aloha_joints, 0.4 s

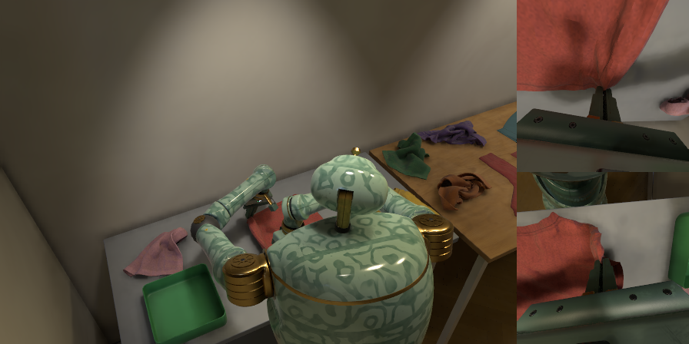R joints 84 4 -84 115 115 -108 126, 301 83 96, -14 18 -97, -28 93 22, 3. L joints 80 20 -73 82 102 -134 120, 580 152 52, 12 29 -95, -28 93 25, 3. Torso joints 243. Base. Camera -474 296 1152, 75 -14 -64, -22 -97 -6
[1.391, 0.344, -1.276, 1.430, 1.780, -2.344, 2.096, 0.03, 1.469, 0.065, -1.464, 2.001, 1.999, -1.884, 2.203, 0.02, 0.243, 0.000, 0.000, 0.000]

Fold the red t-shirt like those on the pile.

[1.438, 0.218, -1.359, 1.286, 1.817, -2.427, 2.146, 0.01, 1.363, 0.312, -1.378, 2.142, 1.960, -1.829, 2.033, 0.00, 0.243, 0.000, 0.000, 0.000]
